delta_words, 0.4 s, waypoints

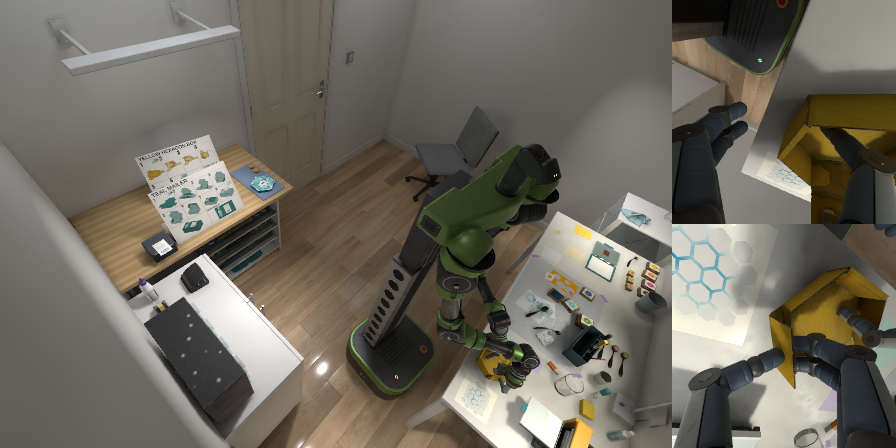R 885 1457 390, 4 98 20, 19 -21 96, 0, tips 0 -8 128, 12 8 131, -12 8 131. L 847 1488 519, -30 94 -15, 88 21 -42, 80, tips 0 49 146, 12 -48 147, -12 -48 147. Base. Camera 2278, 7 76 65, 100 -10 0

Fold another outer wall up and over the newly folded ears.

R up 16 tipaway 9 tipright 2 open 1t500498500i500501500m500501500 L left 1 down 5 away 1 tipaway 1 tipleft 1 open 6t500506500i500500500m500500500 B500500500
